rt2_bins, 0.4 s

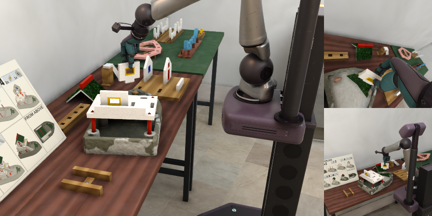R 541 -1 206, 0 0 -100, 74 -67 0, 7, tips 15 35 124, 24 56 126, 6 57 125, -10 43 56, -22 42 51. Camera 50 1208 635, 25 -87 -43, -96 -29 1

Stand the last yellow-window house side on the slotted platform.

0 118 187 137 128 128 75 255 128 128 128 128 128 128 128 128 128 128 128 128 128 128 128
